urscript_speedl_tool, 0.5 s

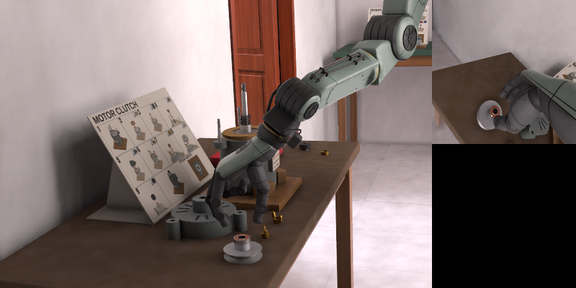R 21 450 1196, 0 100 0, -100 0 8, 46, tips 19 24 149, 31 89 150, 8 89 150, -13 48 80. Camera 539, -2 24 97, 100 7 0

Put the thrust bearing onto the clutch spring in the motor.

speedl(in_tool([0.001, 0.000, 0.029, 0.01, 0.00, 0.00]), a=5)
rq_move(153)
set_thumb([0.000, 0.000, 0.000])
set_index([0.000, 0.000, 0.000])
set_middle([0.000, 0.000, 0.000])
set_ring([0.000, 0.000, 0.000])
